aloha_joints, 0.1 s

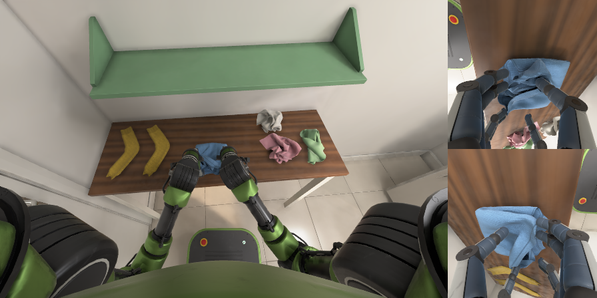R joints -40 -9 130 -29 -69 -142, 440 2 861, 30 15 -94, -95 -2 -31, 44, tips 0 -31 145, 12 30 147, -12 29 146. L joints -25 -18 138 -25 -66 -146, 431 110 862, 32 -9 -94, 94 14 31, 44, tips 0 31 146, 12 -30 147, -12 -30 146. Torso joints 540. Base. Camera 100 0 1531, 52 0 -85, 0 -100 0
[-0.443, -0.322, 2.410, -0.430, -1.153, -2.545, 0.35, 0.000, 0.031, 0.146, 0.012, -0.030, 0.147, -0.012, -0.030, 0.146, -0.699, -0.155, 2.268, -0.498, -1.207, -2.485, 0.35, 0.000, -0.031, 0.145, 0.012, 0.030, 0.147, -0.012, 0.029, 0.146, 0.540, 0.000, 0.000, 0.000]

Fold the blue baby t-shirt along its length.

[-0.400, -0.244, 2.409, -0.342, -1.290, -2.633, 0.35, 0.000, 0.031, 0.146, 0.012, -0.030, 0.147, -0.012, -0.030, 0.146, -0.654, -0.086, 2.261, -0.405, -1.322, -2.565, 0.35, 0.000, -0.032, 0.146, 0.012, 0.031, 0.147, -0.012, 0.030, 0.146, 0.540, 0.000, 0.000, 0.000]
